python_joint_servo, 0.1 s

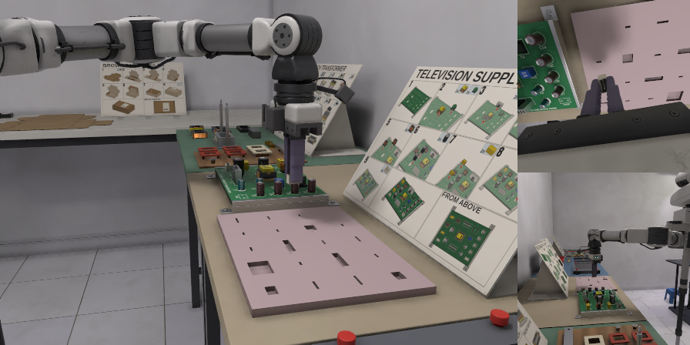R joints -63 94 90 105 86 89 -60, 727 91 91, 1 0 -100, 31 -95 0, 11. Torso joints 613. Base. Camera 659 -623 279, 1 97 -25, 100 -1 0
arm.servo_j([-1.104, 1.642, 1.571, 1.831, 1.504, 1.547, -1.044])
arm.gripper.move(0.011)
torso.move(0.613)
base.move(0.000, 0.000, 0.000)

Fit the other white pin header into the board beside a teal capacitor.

arm.servo_j([-1.230, 1.606, 1.552, 1.918, 1.531, 1.570, -0.543])
arm.gripper.move(0.000)
torso.move(0.617)
